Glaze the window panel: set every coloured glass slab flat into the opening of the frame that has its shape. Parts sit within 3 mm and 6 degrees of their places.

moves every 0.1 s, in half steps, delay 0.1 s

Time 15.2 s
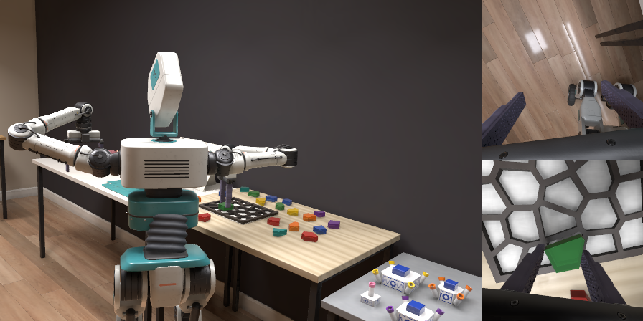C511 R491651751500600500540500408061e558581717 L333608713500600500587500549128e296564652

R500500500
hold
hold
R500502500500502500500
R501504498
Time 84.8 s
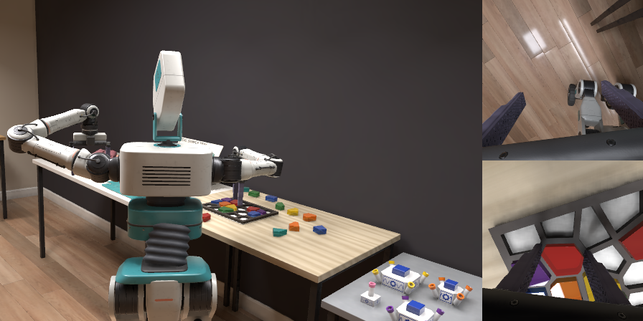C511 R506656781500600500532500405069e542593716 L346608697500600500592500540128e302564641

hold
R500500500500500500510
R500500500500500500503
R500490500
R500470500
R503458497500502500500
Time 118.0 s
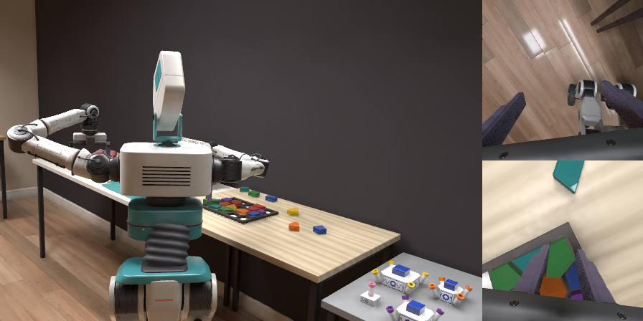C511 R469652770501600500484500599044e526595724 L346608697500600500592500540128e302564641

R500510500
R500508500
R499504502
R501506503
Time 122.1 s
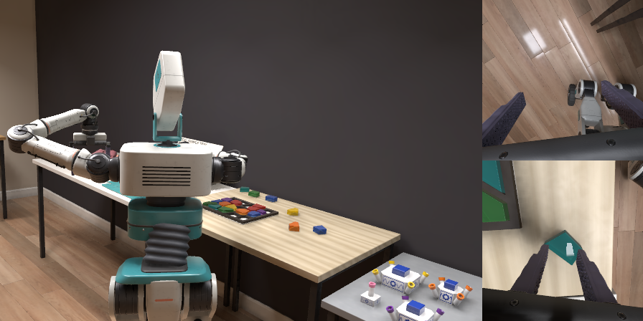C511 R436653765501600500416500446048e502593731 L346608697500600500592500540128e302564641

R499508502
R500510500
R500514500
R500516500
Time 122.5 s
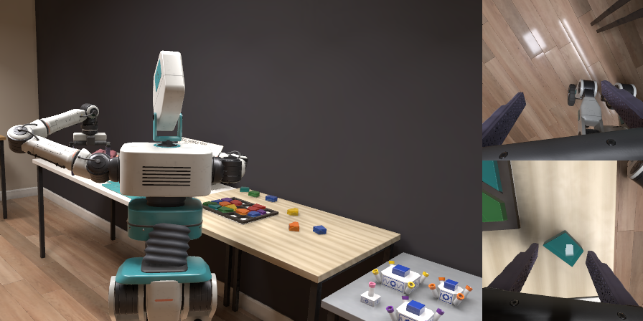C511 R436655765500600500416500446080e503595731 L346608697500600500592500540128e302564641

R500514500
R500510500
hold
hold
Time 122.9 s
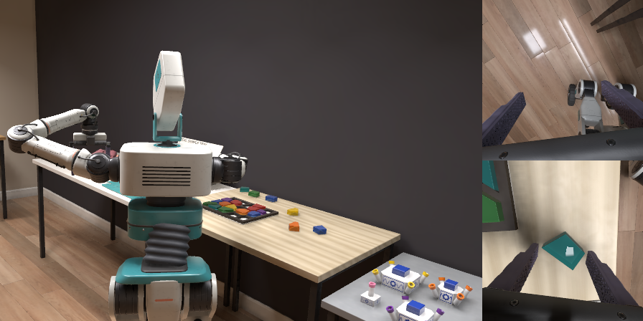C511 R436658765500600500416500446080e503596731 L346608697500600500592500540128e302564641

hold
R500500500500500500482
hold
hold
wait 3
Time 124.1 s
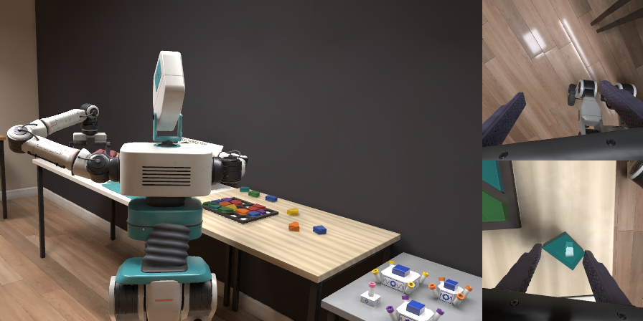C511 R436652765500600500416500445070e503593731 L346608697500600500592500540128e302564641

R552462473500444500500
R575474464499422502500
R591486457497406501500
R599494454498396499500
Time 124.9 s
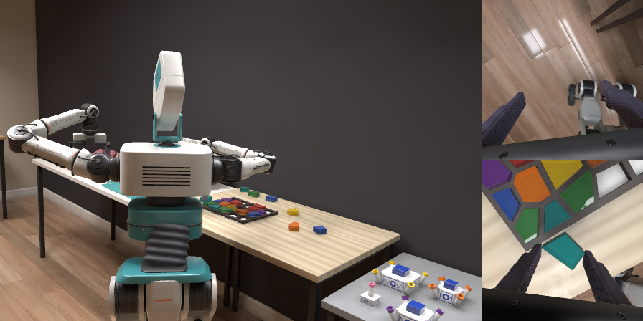C511 R471643748500600501528501404070e542590716 L346608697500600500592500540128e302564641

R601502453499394497500
R594504454499402497500
R584508458498412499500
R562514469498434499500
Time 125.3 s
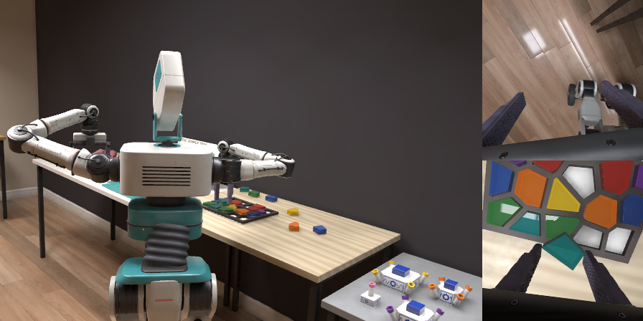C511 R490643739500600501582501443070e555590703 L346608697500600500592500540128e302564641

R535520482498462499500
R516526493499482497500
R504534500
R502530501
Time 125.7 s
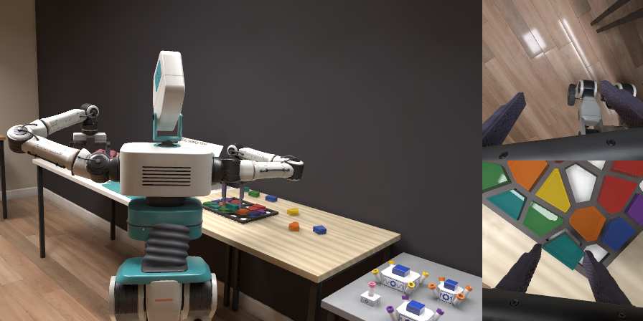C511 R499648735500600500596500473070e561590694 L346608697500600500592500540128e302564641

R500514500
hold
hold
hold
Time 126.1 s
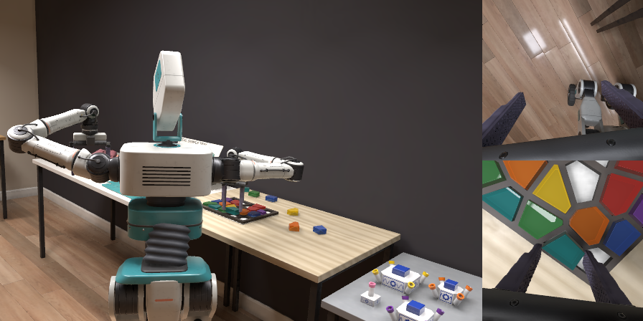C511 R499652735501600500596499474070e562591694 L346608697500600500592500540128e302564641

R500502500
R500506500
R500508500
R500508500
R500508500e503496497
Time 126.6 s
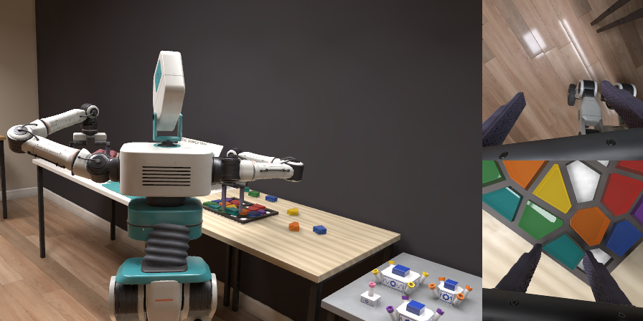C511 R499653735500600500596500474070e562591694 L346608697500600500592500540128e302564641

R500508500e503494497
R500508500
R500508500
R500508500
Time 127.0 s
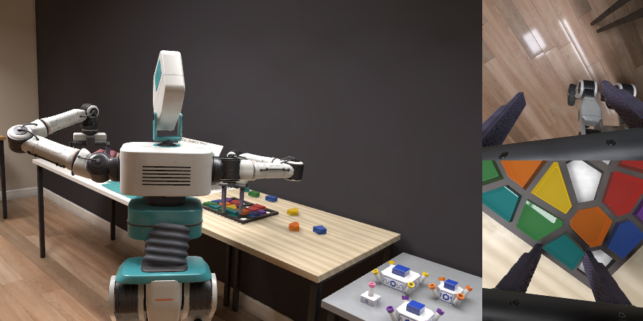C511 R499655735500600500596500474070e562591693 L346608697500600500592500540128e302564641

R500508500
R500506500
hold
hold
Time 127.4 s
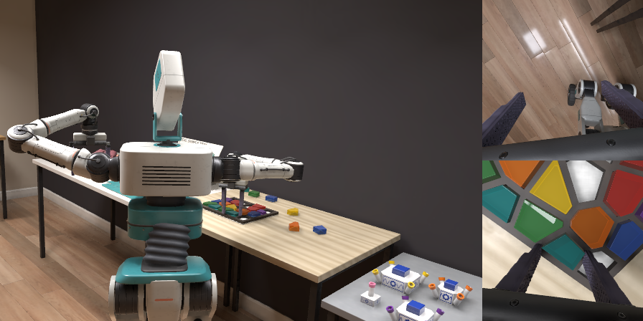C511 R499656735501600500596499474070e562591693 L346608697500600500592500540128e302564641

R500502500500500500510
R500502500500500500503
R500490500
R500470500
R503458499501502503500
R512466496500506500500
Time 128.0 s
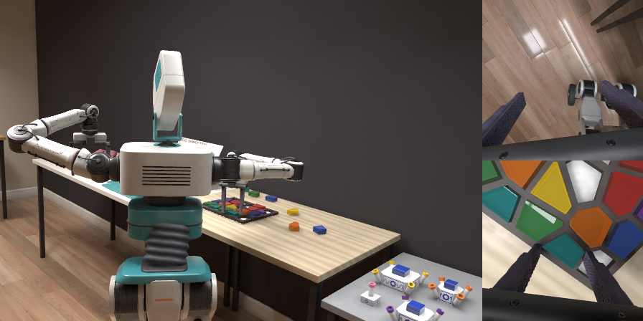C511 R499654735500600500596500474073e562591693 L346608697500600500592500540128e302564641

R532478489500516500500
R560484479500530500500
R586488470500542500500
R605494465500550500500
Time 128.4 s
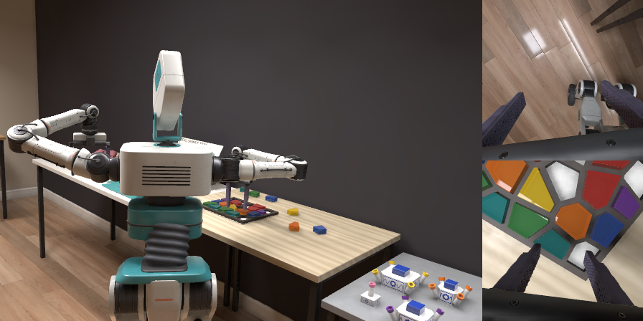C511 R509647732500600501591500458073e568587681 L346608697500600500592500540128e302564641

R613498460498554499500
R613500460498554499500
R615500460500554500500e509482393
R615500460500556500500e500488403
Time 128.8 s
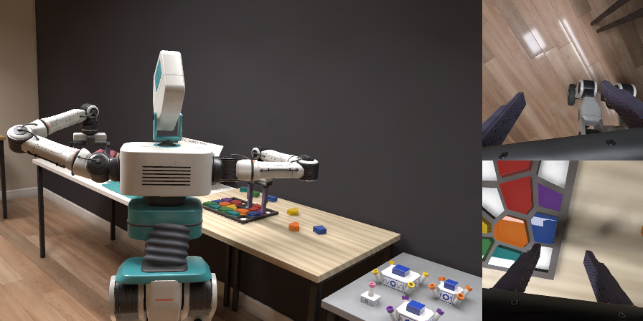C511 R533647723500600500567500425073e573582656 L346608697500600500592500540128e302564641

R613500460500556500500
R615500460498556499500
R615500460499554497500
R615500462499554497500e490494451
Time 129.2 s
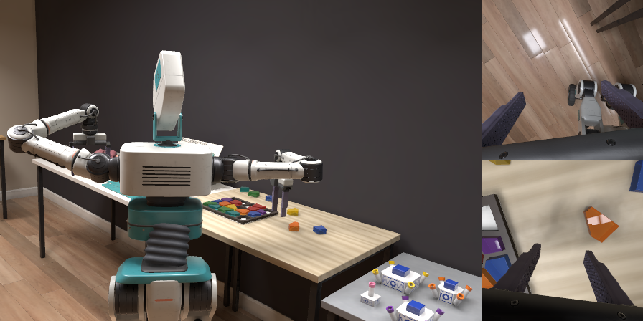C511 R559647715499600500530500404073e571578639 L346608697500600500592500540128e302564641

R615500462501556498500
R615502462500554500500
R606506461498550499500
R593512467499546497500e496502488
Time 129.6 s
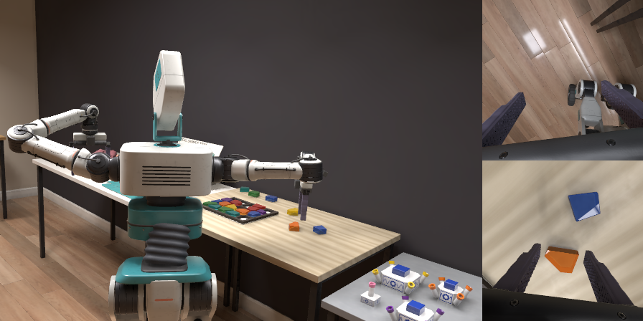C511 R581647707499600500493500400073e569577633 L346608697500600500592500540128e302564641

R570518477499534497500
R541522489501518498500
R517520496501508498500
R505510498
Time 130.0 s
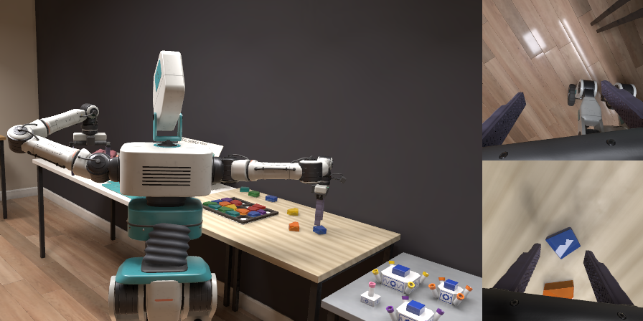C511 R597651702499600500467500405073e569578632 L346608697500600500592500540128e302564641

hold
hold
hold
R499506502
R499514502
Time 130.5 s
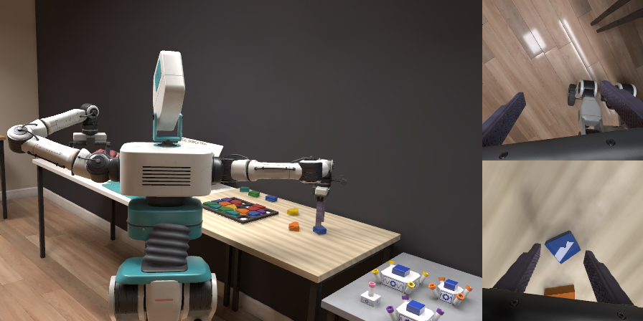C511 R597652702500600500467500406073e569578632 L346608697500600500592500540128e302564641

R499520502498500499500
R499522502
R500518500
R500512500
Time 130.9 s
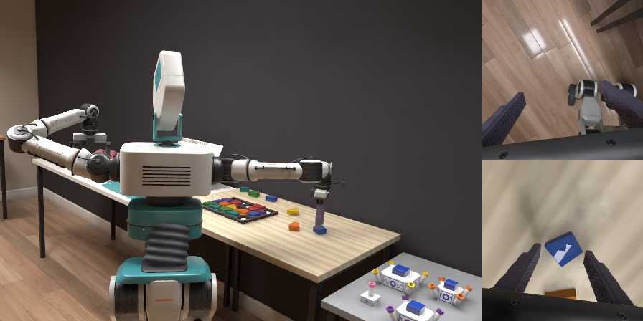C511 R597656702500600499467500406073e569578633 L346608697500600500592500540128e302564641

R500506500
hold
hold
R500500500500500500486
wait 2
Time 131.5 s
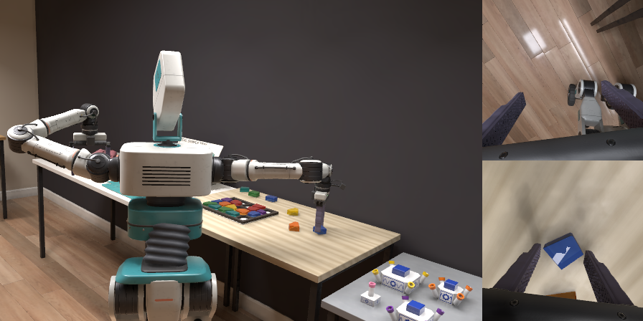C511 R597658702500600500467500406073e570578633 L346608697500600500592500540128e302564641

hold
hold
hold
R500496500501500498492
R500478500
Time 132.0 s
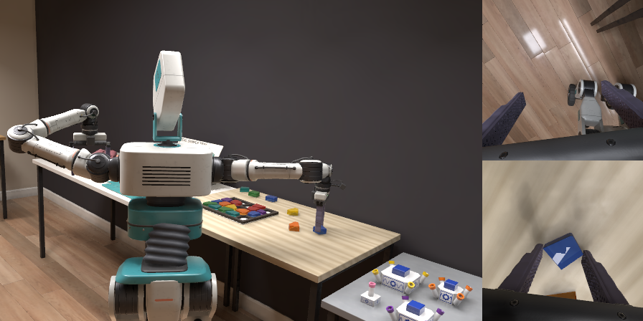C511 R597658702501600500467500406065e569578633 L346608697500600500592500540128e302564641

R498460499502500501500
R494452504501506503500
R489450511499516502500e502504505
R477456525500538500500
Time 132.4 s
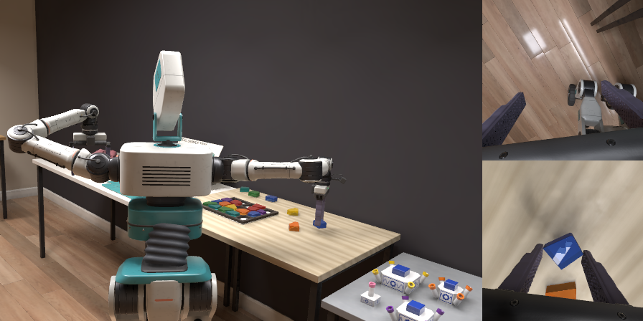C511 R596648703500600500462500408065e569578633 L346608697500600500592500540128e302564641

R462466541500560500500
R448480554500580500500
R441492560500592500500
R440498564500596500500e510512549
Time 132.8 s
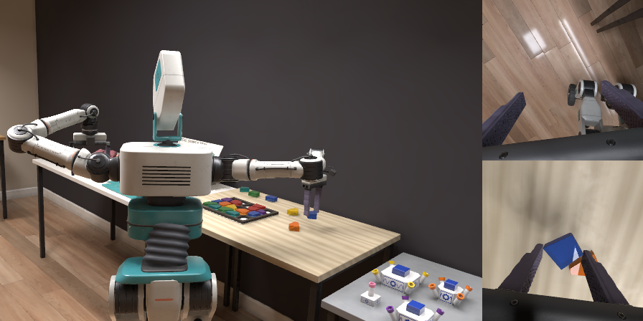C511 R585643714500600500418500442065e571577640 L346608697500600500592500540128e302564641

R440500564500596500500
R440500564502596501500
R438500561502598501500
R438498563502598501500
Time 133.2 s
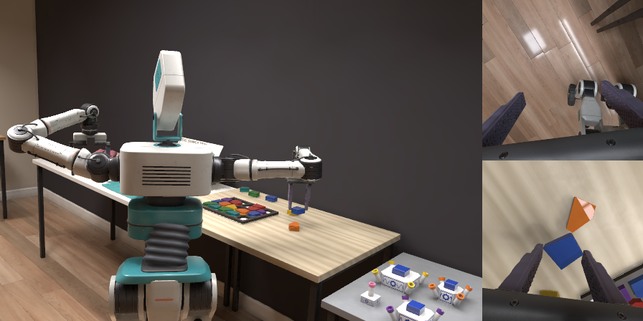C511 R572643728500600500401500511065e572579652 L346608697500600500592500540128e302564641

R440498564500596500500
R440500564500598500500
R438500561500598500500
R438500561500596500500
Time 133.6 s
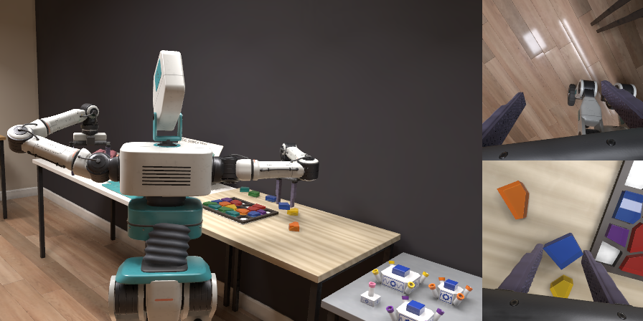C511 R560643740500600500427500568065e572582664 L346608697500600500592500540128e302564641

R440502562502594501500
R447506556502586501500
R455510547500572500500
R471516529500548500500
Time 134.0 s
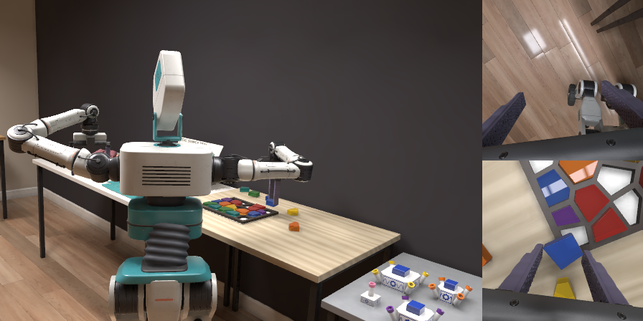C511 R547645753500600500491500600065e567588682 L346608697500600500592500540128e302564641

R486522514502526501500
R496530505
R499532502500502500500
R500522500
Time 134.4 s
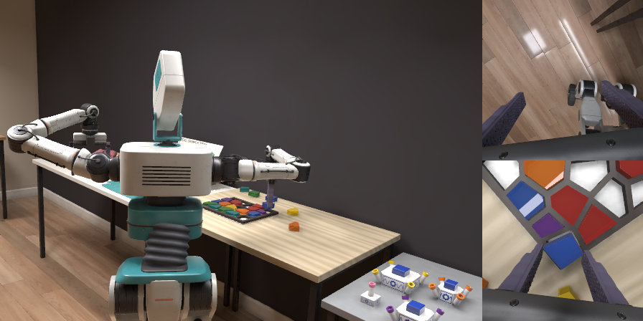C511 R545650755500600500502500600065e567589684 L346608697500600500592500540128e302564641

hold
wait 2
R500500500
R500504500
R499506502
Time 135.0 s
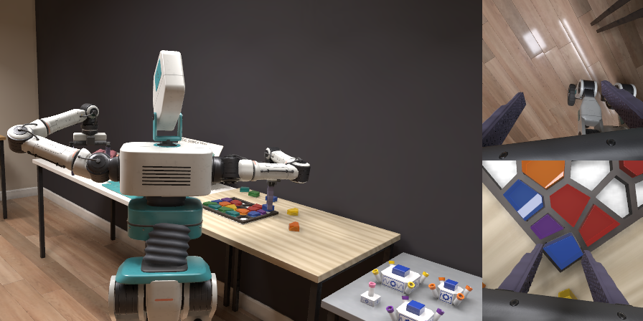C511 R545652755500600500502500600065e567590684 L346608697500600500592500540128e302564641

R501508503500502500500
R500508500
R500508500
R500508500
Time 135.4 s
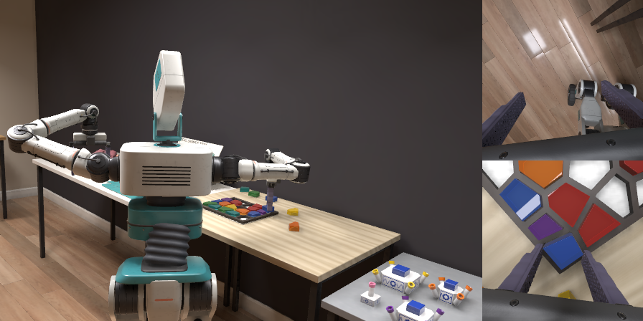C511 R545654756500600500503500600065e567590684 L346608697500600500592500540128e302564641

R500508500
R500508500
R500508500
R500508500
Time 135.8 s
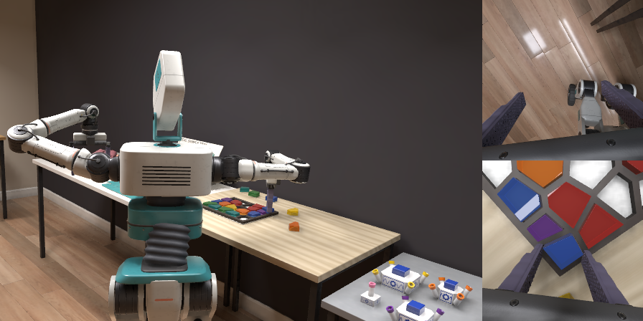C511 R545656756500600500503500600065e567590684 L346608697500600500592500540128e302564641

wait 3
R500502500500500500510
R500502500500500500503
R500490500
R500470500
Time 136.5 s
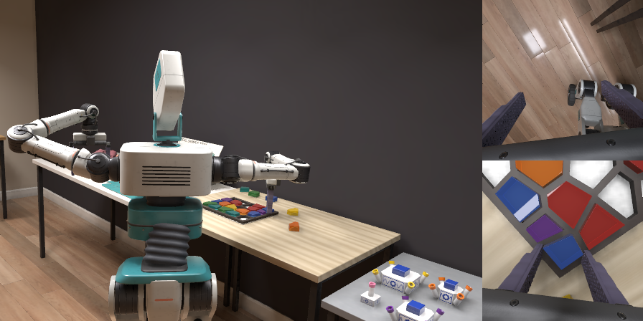C511 R545656756500600500503500600065e567590683 L346608697500600500592500540128e302564641

R502458501500496500500
R510466502500492500500
R532478506498482499500
R559484513498464499500
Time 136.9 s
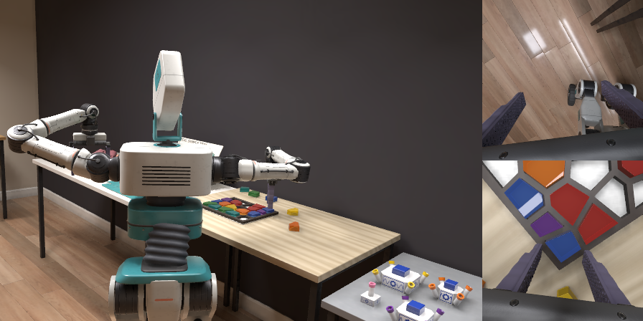C511 R546649756500600500498500600068e567589684 L346608697500600500592500540128e302564641

R583488519500446500500
R603494522500436500500e498492510
R605504523501434498500
R594510523503440499500
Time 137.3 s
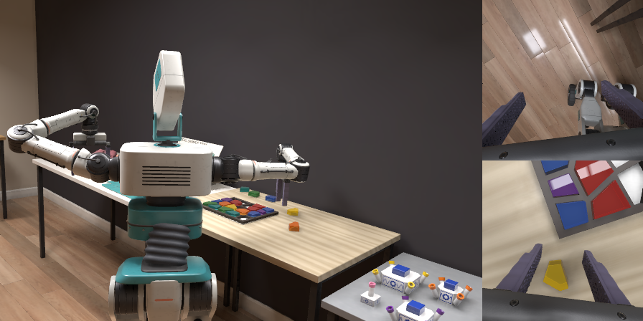C511 R563647759499600499465500593068e566589685 L346608697500600500592500540128e302564641

R571518516501454498500
R541524510501472498500
R517522505501488498500
R506512502501496498500
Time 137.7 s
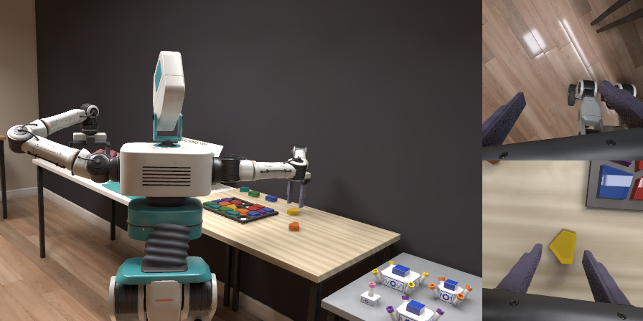C511 R578651763499600499435500576068e564589690 L346608697500600500592500540128e302564641

R502502501
hold
hold
R500508500
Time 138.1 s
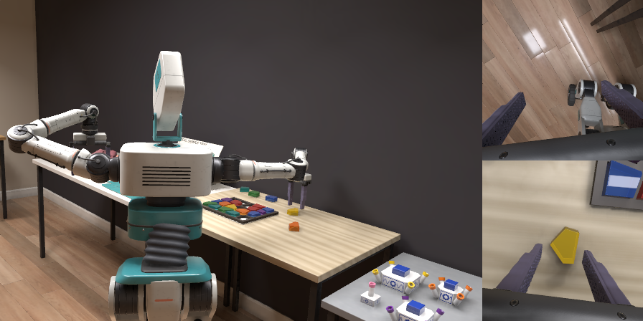C511 R579652763500600500434500575068e564590690 L346608697500600500592500540128e302564641

R501516503
R501518503
R500518500
R500514500
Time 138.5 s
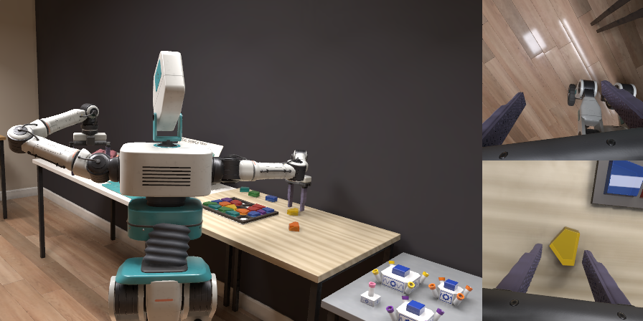C511 R579656764500600500434500575068e564591690 L346608697500600500592500540128e302564641

R500510500
hold
hold
hold
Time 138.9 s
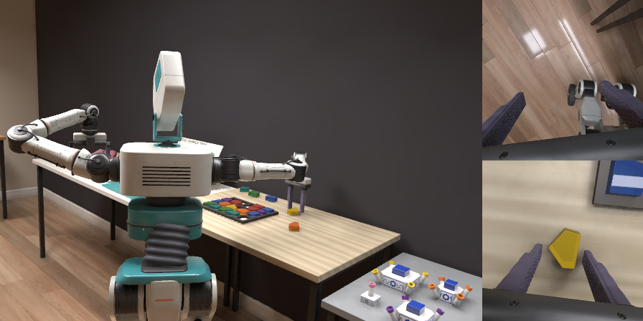C511 R579657764500600500434500575068e564591690 L346608697500600500592500540128e302564641

R500500500500500500472
hold
hold
hold
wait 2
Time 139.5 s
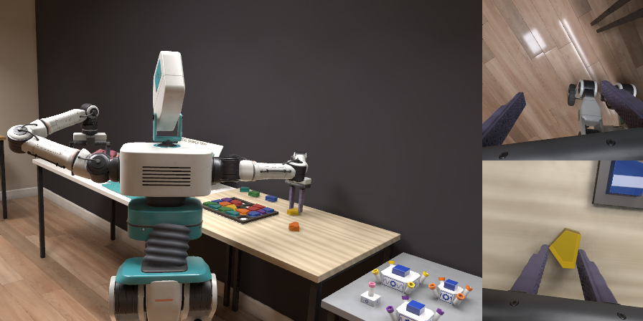C511 R579657764500600500434500575047e564591690 L346608697500600500592500540128e302564641

R500490500500500500492
R500470500
R496454500500498500500
R487448499500494500500
R465452501500484500500
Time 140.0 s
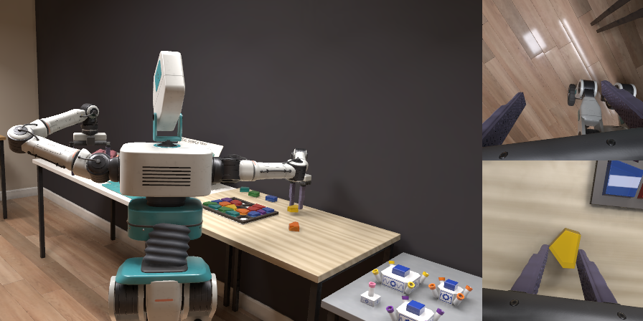C511 R578650764500600500433500574047e564589690 L346608697500600500592500540128e302564641

R432460503500468500500
R403474504500456500500
R383486502499448502500
R372496502499442502500
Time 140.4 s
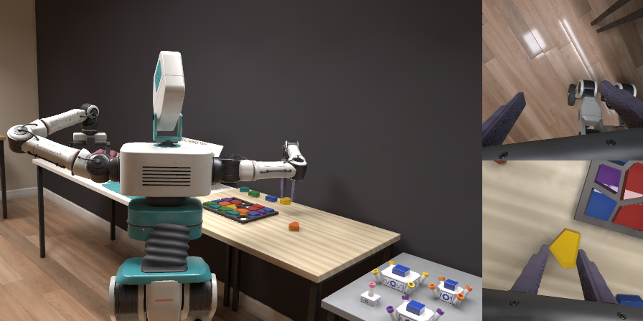C511 R565643764501600500419501558047e564588690 L346608697500600500592500540128e302564641

R369498503499440502500
R371500504499440502500
R371502504499442502500
R378504502499446502500e473502541
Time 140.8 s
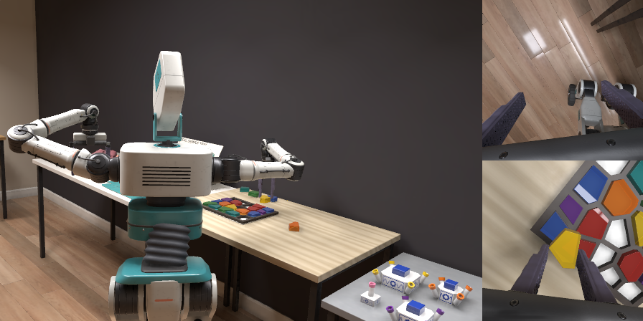C511 R537642765501600500401501517047e561590695 L346608697500600500592500540128e302564641

R393508502499452502500
R422512501499464502500
R454520501500480500500
R480526501500490500500
